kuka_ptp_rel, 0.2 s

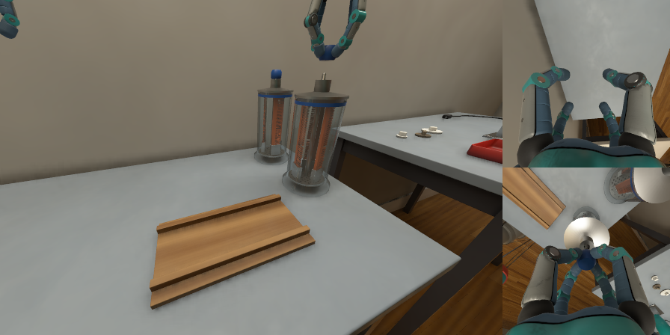R joints 126 69 -111 102 122 -78 132, 454 -262 274, 1 0 -100, 9 -100 0, 20, tips 0 -17 121, 17 0 121, 0 17 122, -17 0 122. L joints 97 53 -65 74 -80 106 -94, 540 244 295, 0 -1 -100, -75 -67 1, 65, tips 0 40 123, 39 0 123, 0 -39 123, -39 0 123. Torso joints 373. Base. Head -18 28. Camera 164 -28 232, 84 -27 -47, -31 -95 0

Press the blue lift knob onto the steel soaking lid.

R: PTP_REL {A1 -0.83, A2 -0.04, A3 -0.08, A4 0.12, A5 -0.09, A6 0.46, A7 -0.14}
R: GRIP(5.5)
L: GRIP(65.6)
